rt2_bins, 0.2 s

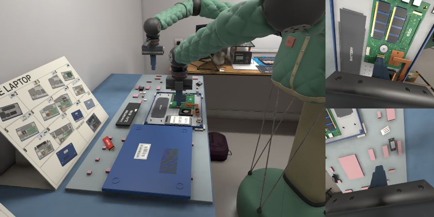R 763 -286 125, 0 0 -100, 95 -31 0, 0. L 694 15 42, 0 0 -100, -96 29 0, 0. Base. Camera 921 911 467, -15 -89 -44, -98 18 -1

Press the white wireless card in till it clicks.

0 128 128 128 128 128 128 254 128 127 127 128 128 128 255 128 128 128
